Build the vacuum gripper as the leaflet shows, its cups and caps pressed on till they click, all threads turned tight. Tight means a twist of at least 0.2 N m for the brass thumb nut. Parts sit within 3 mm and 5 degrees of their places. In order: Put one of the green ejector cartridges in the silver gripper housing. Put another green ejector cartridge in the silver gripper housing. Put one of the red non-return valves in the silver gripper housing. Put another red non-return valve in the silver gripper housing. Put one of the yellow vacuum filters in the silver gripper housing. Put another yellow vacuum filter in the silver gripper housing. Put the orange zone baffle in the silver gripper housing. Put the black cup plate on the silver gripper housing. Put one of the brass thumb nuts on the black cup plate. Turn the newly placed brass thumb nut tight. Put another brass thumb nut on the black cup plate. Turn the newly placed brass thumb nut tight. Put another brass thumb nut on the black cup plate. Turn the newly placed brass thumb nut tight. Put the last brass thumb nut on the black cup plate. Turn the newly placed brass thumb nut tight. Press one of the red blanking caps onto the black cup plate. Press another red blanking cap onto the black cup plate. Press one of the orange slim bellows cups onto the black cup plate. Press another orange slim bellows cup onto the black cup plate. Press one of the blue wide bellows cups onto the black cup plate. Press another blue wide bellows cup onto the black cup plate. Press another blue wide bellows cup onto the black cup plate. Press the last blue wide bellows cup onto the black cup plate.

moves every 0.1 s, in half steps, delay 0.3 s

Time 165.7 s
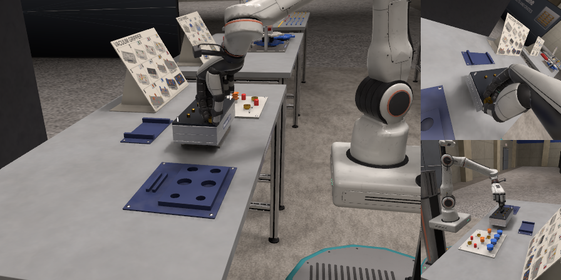C522 R493591520498600500460499592011t530550676i534581678m509584677r486560579l469559572e605496524

Rt489512495i498488495m500489495r500500501l500500501
Rt487497500i499499498m501498498r500500504l501499502
Rt485480505i501511501m501508501r500497512l501498506
Rt484475506i501512501m501512502r500499509l501497506
Rt485472506i501512501m501512502r500499505
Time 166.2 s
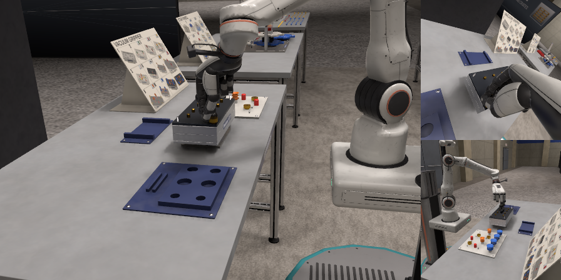C522 R492591520499600500463499593000t539565671i533579677m508582676r486560580l469559572e604496523

Rt483475504m500506501r500500503l500500502
R504502500499500498500t490489501l500500502
Rt498501500r500500503l500500502
R501492502t502507499m500499500r500499502l500500502
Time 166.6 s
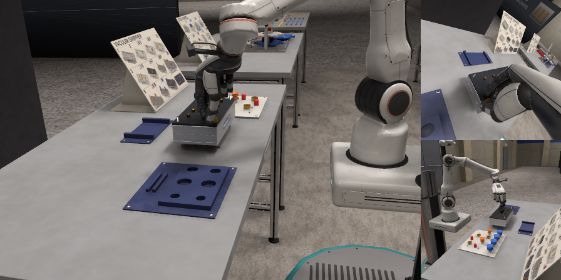C522 R493591520499600500463500593027t527544676i534590678m509593678r486559590l469556579e604496523

R503474501t503507499r500499502l501500502
R505464507l501500502
R507464519500496500500l501500502
R515474541500492500500t501501500l500499502
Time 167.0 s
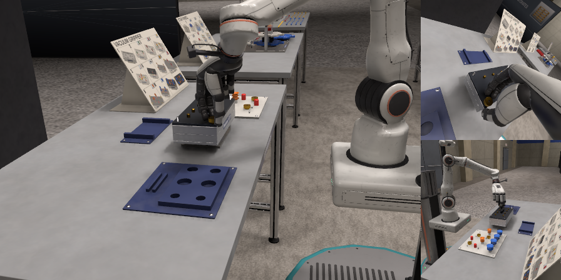C522 R493591520500600500464500593036t519536677i534593678m509594678r486558593l469556581e604496523

R526482569500486500500
R532490591500482500500
R535494600500480500500
R536496602500480500500l501500500
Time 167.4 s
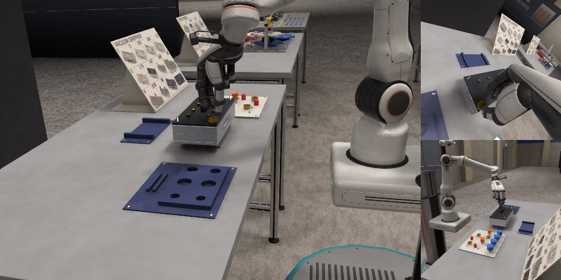C522 R495584524500600500461500592032t521540676i534593678m509593678r486557594l470556584e609496525

R539498603501480502500
R539502605503480501500
R538504601503480501500
R537506604503480501500
